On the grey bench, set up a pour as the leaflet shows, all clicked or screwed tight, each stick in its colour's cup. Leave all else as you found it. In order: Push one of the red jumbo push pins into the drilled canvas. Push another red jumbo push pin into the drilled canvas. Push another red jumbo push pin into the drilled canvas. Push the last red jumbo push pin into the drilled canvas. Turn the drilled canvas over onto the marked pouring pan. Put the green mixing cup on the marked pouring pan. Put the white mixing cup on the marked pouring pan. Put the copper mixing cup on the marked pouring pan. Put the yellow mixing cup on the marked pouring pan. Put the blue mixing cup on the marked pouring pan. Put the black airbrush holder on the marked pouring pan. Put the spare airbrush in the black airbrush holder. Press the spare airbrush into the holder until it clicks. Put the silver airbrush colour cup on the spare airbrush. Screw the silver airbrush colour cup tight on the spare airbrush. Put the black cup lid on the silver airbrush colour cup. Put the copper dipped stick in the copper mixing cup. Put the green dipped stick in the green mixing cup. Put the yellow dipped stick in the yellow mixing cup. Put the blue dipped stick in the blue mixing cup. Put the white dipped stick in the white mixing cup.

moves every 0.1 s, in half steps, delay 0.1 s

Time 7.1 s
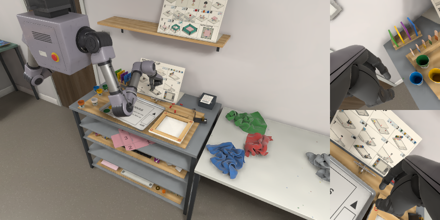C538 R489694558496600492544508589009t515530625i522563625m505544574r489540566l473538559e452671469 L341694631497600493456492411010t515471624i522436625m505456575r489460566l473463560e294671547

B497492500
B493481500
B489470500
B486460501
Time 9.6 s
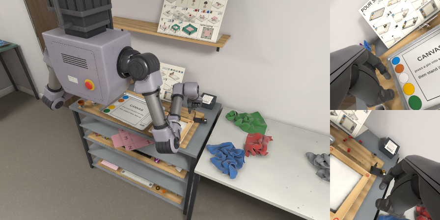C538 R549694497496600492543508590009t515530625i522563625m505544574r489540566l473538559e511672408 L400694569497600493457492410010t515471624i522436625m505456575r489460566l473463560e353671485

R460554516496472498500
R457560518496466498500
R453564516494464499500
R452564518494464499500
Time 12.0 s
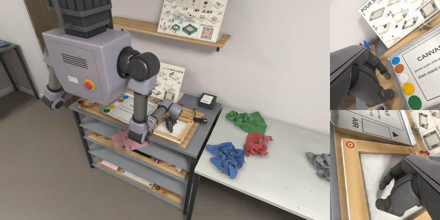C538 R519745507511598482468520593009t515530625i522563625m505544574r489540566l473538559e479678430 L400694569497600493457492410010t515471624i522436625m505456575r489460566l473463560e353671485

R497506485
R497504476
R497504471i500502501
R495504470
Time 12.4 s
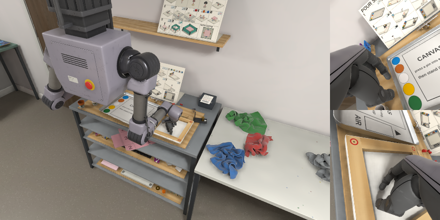C538 R519747505511598483468520593008t515530625i522562625m505544574r489540566l473538559e478678428 L400694569497600493457492410010t515471624i522436625m505456575r489460566l473463560e353671485

R495504470t500499500
R495504470
R496504473
R496504478t500498500i500502501
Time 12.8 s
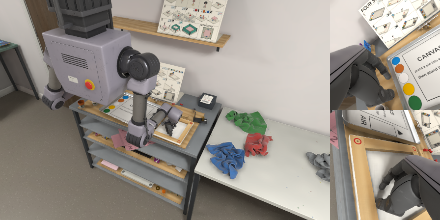C538 R518747500511598483468520593008t515531624i522563626m505544574r489540566l473538559e478678423 L400694569497600493457492410010t515471624i522436625m505456575r489460566l473463560e353671485

R497504480t501497500
R497506485
Ri500501500
Rt501497501
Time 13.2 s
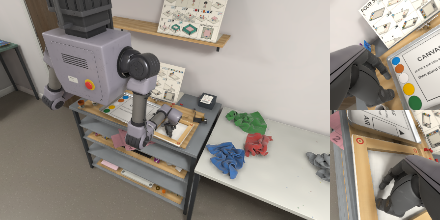C538 R518747497511598484468519593008t515531624i522564626m505544574r489540566l473538559e477677420 L400694569497600493457492410010t515471624i522436625m505456575r489460566l473463560e353671485

Rt501497501
hold
Rt501496501i500501500
hold
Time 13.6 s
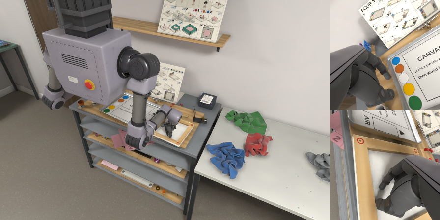C538 R518747497511598483468519593009t515530624i522564626m505544574r489540566l473538559e477677420 L400694569497600493457492410010t515471624i522436625m505456575r489460566l473463560e353671485

hold
R495504488
R491504482
R493504483
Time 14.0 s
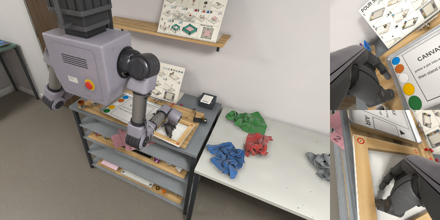C538 R517747496511598483468520593010t515529624i522564625m505544574r489540566l473538559e477677420 L400694569497600493457492410010t515471624i522436625m505456575r489460566l473463560e353671485

hold
hold
hold
Rt500499500
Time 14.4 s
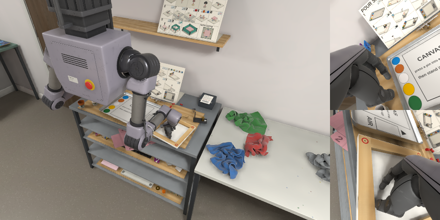C538 R517747495511598483468520593011t515528625i522564625m505544574r489540566l473538559e476677418 L400694569497600493457492410010t515471624i522436625m505456575r489460566l473463560e353671485

hold
hold
hold
hold
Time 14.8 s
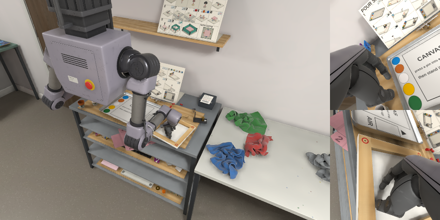C538 R517747495511598483468520593011t515528625i522564625m505544574r489540566l473538559e476677418 L400694569497600493457492410010t515471624i522436625m505456575r489460566l473463560e353671485

Rt501500500
Rt500501500
Ri500501501
hold
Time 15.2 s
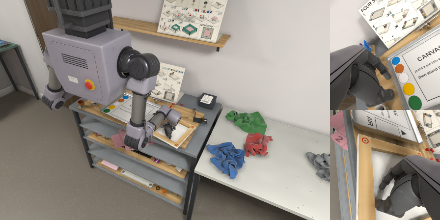C538 R517747495511598483468520593011t515528624i522563625m505544574r489540566l473538559e476677418 L400694569497600493457492410010t515471624i522436625m505456575r489460566l473463560e353671485

hold
Ri500502501
hold
hold
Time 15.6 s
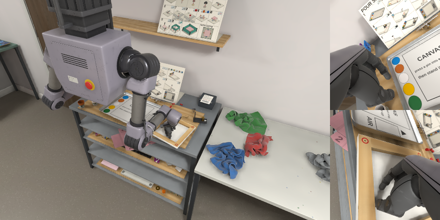C538 R517747495511598483468520593009t515529624i522563626m505544574r489540566l473538559e476677418 L400694569497600493457492410010t515471624i522436625m505456575r489460566l473463560e353671485

Ri500503500
hold
hold
hold
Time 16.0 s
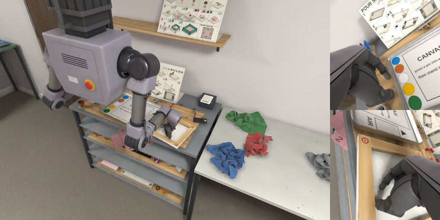C538 R517747495511598483468520593010t515529624i522563625m505544574r489540566l473538559e476677418 L400694569497600493457492410010t515471624i522436625m505456575r489460566l473463560e353671485

hold
hold
hold
Ri500503501
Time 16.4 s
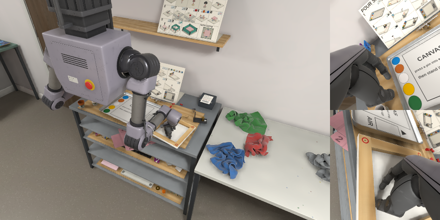C538 R517747495511598483468520593010t515529624i522563625m505544574r489540566l473538559e476677418 L400694569497600493457492410010t515471624i522436625m505456575r489460566l473463560e353671485

hold
hold
hold
hold
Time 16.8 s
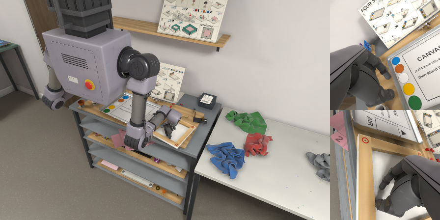C538 R517747495511598483468520593010t515529624i522563625m505544574r489540566l473538559e476677418 L400694569497600493457492410010t515471624i522436625m505456575r489460566l473463560e353671485

hold
hold
hold
hold
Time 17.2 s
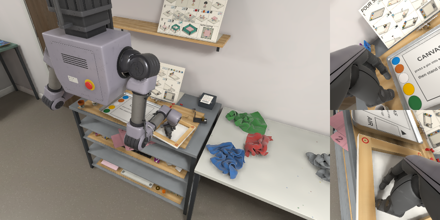C538 R517747495511598483468520593010t515529624i522563625m505544574r489540566l473538559e476677418 L400694569497600493457492410010t515471624i522436625m505456575r489460566l473463560e353671485

hold
hold
hold
hold
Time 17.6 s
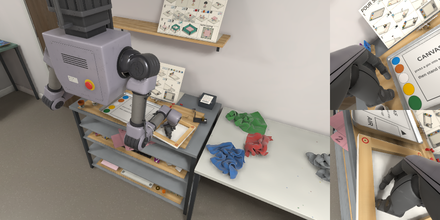C538 R517747495511598483468520593010t515529624i522563625m505544574r489540566l473538559e476677418 L400694569497600493457492410010t515471624i522436625m505456575r489460566l473463560e353671485

hold
hold
Ri500504502
hold
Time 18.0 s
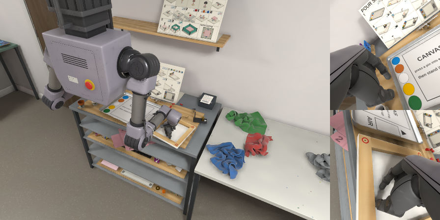C538 R517747495511598483468520593010t515529624i522563625m505544574r489540566l473538559e476677418 L400694569497600493457492410010t515471624i522436625m505456575r489460566l473463560e353671485

hold
hold
Ri500504500
hold
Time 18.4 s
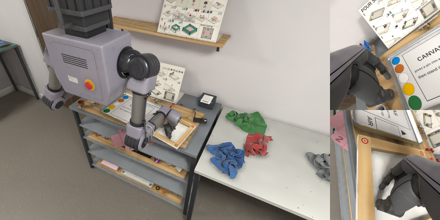C538 R517747495511598483468520593010t515529624i522563626m505544574r489540566l473538559e476677418 L400694569497600493457492410010t515471624i522436625m505456575r489460566l473463560e353671485

hold
hold
hold
hold
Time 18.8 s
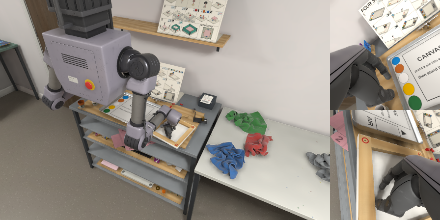C538 R517747495511598483468520593010t515529624i522564626m505544574r489540566l473538559e476677418 L400694569497600493457492410010t515471624i522436625m505456575r489460566l473463560e353671485

hold
hold
hold
hold
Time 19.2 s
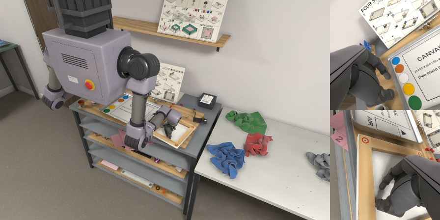C538 R517747495511598483468520593010t515529624i522564625m505544574r489540566l473538559e476677418 L400694569497600493457492410010t515471624i522436625m505456575r489460566l473463560e353671485

hold
hold
hold
hold
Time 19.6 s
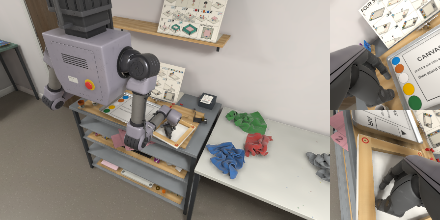C538 R517747495511598483468520593010t515529624i522564625m505544574r489540566l473538559e476677418 L400694569497600493457492410010t515471624i522436625m505456575r489460566l473463560e353671485

hold
hold
hold
hold
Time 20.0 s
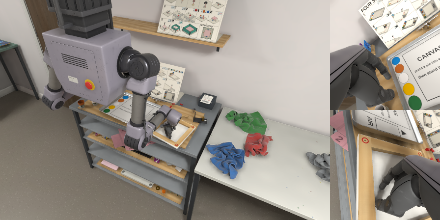C538 R517747495511598483468520593010t515529624i522564625m505544574r489540566l473538559e476677418 L400694569497600493457492410010t515471624i522436625m505456575r489460566l473463560e353671485

hold
hold
hold
hold
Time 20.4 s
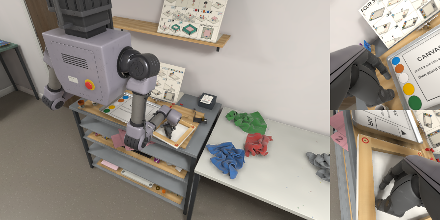C538 R517747495511598483468520593010t515529624i522564625m505544574r489540566l473538559e476677418 L400694569497600493457492410010t515471624i522436625m505456575r489460566l473463560e353671485

hold
hold
hold
hold
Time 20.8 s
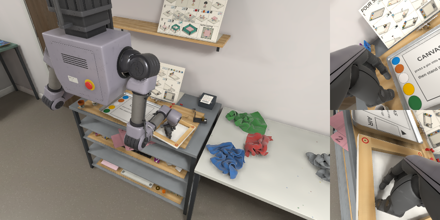C538 R517747495511598483468520593010t515529624i522564625m505544574r489540566l473538559e476677418 L400694569497600493457492410010t515471624i522436625m505456575r489460566l473463560e353671485

hold
hold
hold
hold
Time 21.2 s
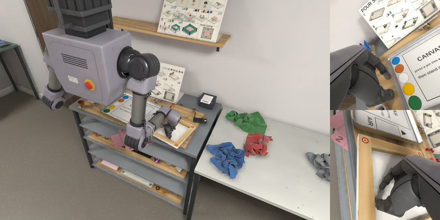C538 R517747495511598483468520593010t515529624i522564625m505544574r489540566l473538559e476677418 L400694569497600493457492410010t515471624i522436625m505456575r489460566l473463560e353671485

hold
hold
hold
Ri500504501
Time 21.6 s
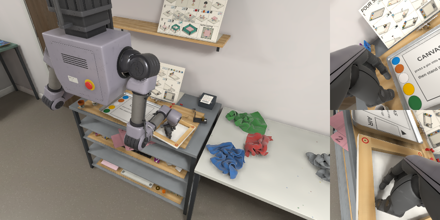C538 R517747495511598483468520593010t515529624i522564625m505544574r489540566l473538559e476677418 L400694569497600493457492410010t515471624i522436625m505456575r489460566l473463560e353671485

hold
hold
hold
hold
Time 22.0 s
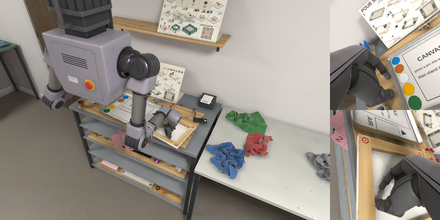C538 R517747495511598483468520593010t515529624i522564626m505544574r489540566l473538559e476677418 L400694569497600493457492410010t515471624i522436625m505456575r489460566l473463560e353671485

hold
hold
hold
hold
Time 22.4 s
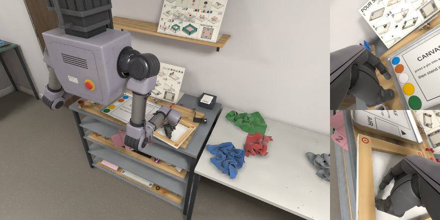C538 R517747495511598483468520593010t515529624i522564626m505544574r489540566l473538559e476677418 L400694569497600493457492410010t515471624i522436625m505456575r489460566l473463560e353671485

hold
hold
hold
hold
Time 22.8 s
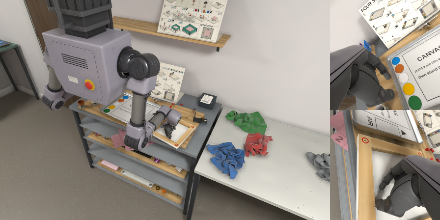C538 R517747495511598483468520593010t515529624i522564626m505544574r489540566l473538559e476677418 L400694569497600493457492410010t515471624i522436625m505456575r489460566l473463560e353671485

hold
hold
hold
hold
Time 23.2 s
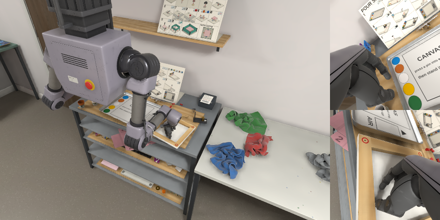C538 R517747495511598483468520593010t515529624i522564626m505544574r489540566l473538559e476677418 L400694569497600493457492410010t515471624i522436625m505456575r489460566l473463560e353671485

hold
hold
hold
hold
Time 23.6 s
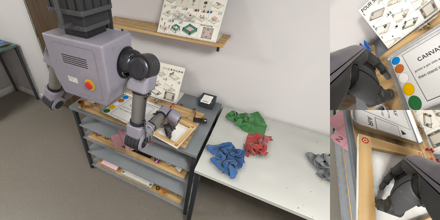C538 R517747495511598483468520593010t515529624i522564626m505544574r489540566l473538559e476677418 L400694569497600493457492410010t515471624i522436625m505456575r489460566l473463560e353671485

hold
hold
hold
hold
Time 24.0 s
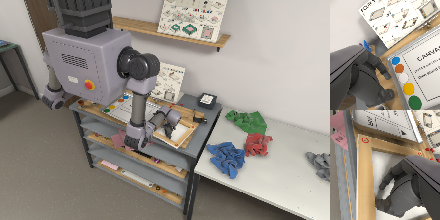C538 R517747495511598483468520593010t515529624i522564626m505544574r489540566l473538559e476677418 L400694569497600493457492410010t515471624i522436625m505456575r489460566l473463560e353671485

hold
hold
hold
hold
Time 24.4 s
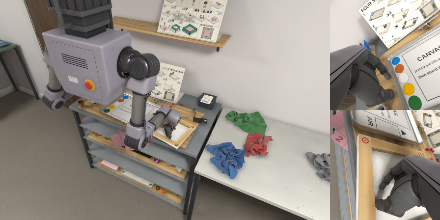C538 R517747495511598483468520593010t515529624i522564626m505544574r489540566l473538559e476677418 L400694569497600493457492410010t515471624i522436625m505456575r489460566l473463560e353671485

hold
hold
Ri500505502
hold
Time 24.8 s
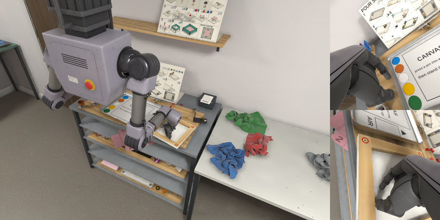C538 R517747495511598483468520593010t515529624i522564626m505544574r489540566l473538559e476677418 L400694569497600493457492410010t515471624i522436625m505456575r489460566l473463560e353671485

hold
hold
hold
Ri500505501
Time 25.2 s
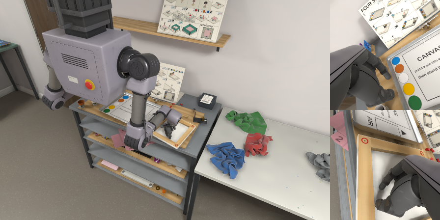C538 R517747495511598483468520593010t515529624i522563626m505544574r489540566l473538559e476677418 L400694569497600493457492410010t515471624i522436625m505456575r489460566l473463560e353671485

Ri500505500
hold
hold
hold
